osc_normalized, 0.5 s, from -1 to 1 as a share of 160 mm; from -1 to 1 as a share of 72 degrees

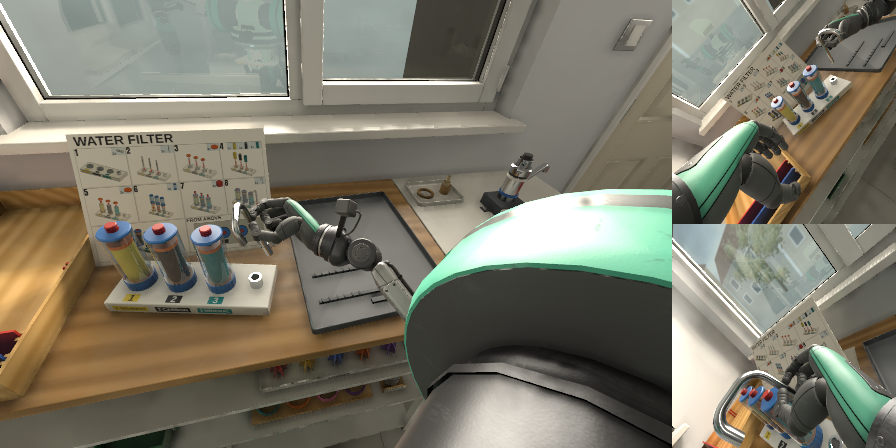R 475 -243 204, 58 81 -12, 82 -56 13, 0, tips 18 35 106, 18 56 108, 6 45 63, -10 42 56, -22 42 51. L 496 154 261, -1 0 -100, -58 81 0, 50, tips 15 -14 124, 21 -79 125, 4 -79 125, -12 -80 122, -27 -82 109. Base. Head -45 37. Camera 94 -62 541, 52 -57 -64, -71 -70 5

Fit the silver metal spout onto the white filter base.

[0.039, 0.057, -0.213, 0.124, 0.018, -0.094, 1.00, 0.000, 0.000, 0.000, 0.000, 0.000, 0.000, 0.000, 0.000, 0.000, 0.000, 0.000, 0.000, 0.000, 0.000, 0.000, 0.000, 0.000, 0.000, 0.000, 0.000, 0.000, -0.05, 0.000, 0.000, 0.000, 0.000, 0.000, 0.000, 0.000, 0.000, 0.000, 0.000, 0.000, 0.000, 0.000, 0.000, 0.000, 0.000, 0.000, 0.000, 0.000, 0.000]
